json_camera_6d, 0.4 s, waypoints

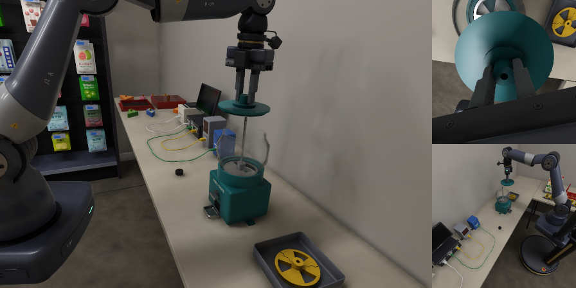R 76 -122 645, -6 92 39, 78 29 -55, 26. Camera 518, 5 -92 -39
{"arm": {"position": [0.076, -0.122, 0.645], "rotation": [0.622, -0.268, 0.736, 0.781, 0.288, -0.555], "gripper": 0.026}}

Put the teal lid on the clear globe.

{"arm": {"position": [0.090, -0.116, 0.703], "rotation": [0.569, -0.291, 0.769, 0.820, 0.270, -0.504], "gripper": 0.018}}
